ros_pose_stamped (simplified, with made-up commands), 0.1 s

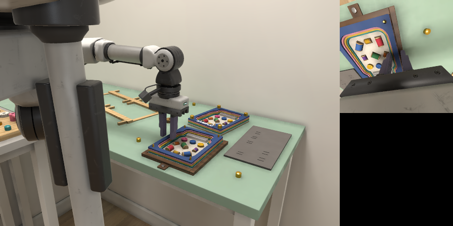R 496 -198 37, 0 0 -100, 35 94 0, 25. Base. Camera -205 -377 371, 91 23 -35, 25 -97 1
pose: {position: {x: 0.4964, y: -0.1977, z: 0.0372}, orientation: {x: 0.180, y: 0.984, z: 0.001, w: 0.000}}
gripper: {position: 0.0248}
base: {forward: 0.0000, left: 0.0000, turn_left: 0.000}

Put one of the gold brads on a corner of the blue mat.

pose: {position: {x: 0.4961, y: -0.1946, z: 0.0471}, orientation: {x: 0.180, y: 0.984, z: 0.001, w: -0.005}}
base: {forward: -0.0001, left: 0.0001, turn_left: 0.000}
